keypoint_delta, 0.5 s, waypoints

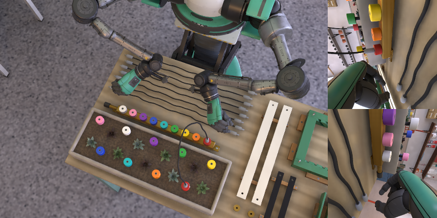R -294 1359 636, -76 58 31, -38 0 -92, 5, tips 15 32 124, 16 62 126, 7 43 74, -10 40 66, -21 39 60. L 163 1358 444, 75 57 -33, 40 0 92, 6, tips 15 -32 124, 16 -63 126, 7 -44 74, -10 -40 66, -21 -39 59. Base. Camera 1413, -6 93 36, 100 7 0

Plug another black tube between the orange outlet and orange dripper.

R500539501502500505499500496t500500500i500500500m500500499r500499499l500500500 L500538499499500501499500501t500501500i500499500m500500499r500501500l501500500
